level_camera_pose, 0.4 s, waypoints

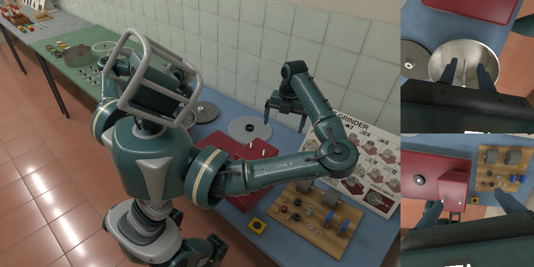R 271 605 747, 0 100 0, 89 0 -45, 110. L -112 747 1035, 1 100 -1, -75 0 -66, 42. Base. Camera 952, -2 65 76, 100 4 0
R568651437500600500589500455110 L472687509501600499425500434042 B500500500

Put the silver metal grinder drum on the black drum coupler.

L458683521499600500427499431042
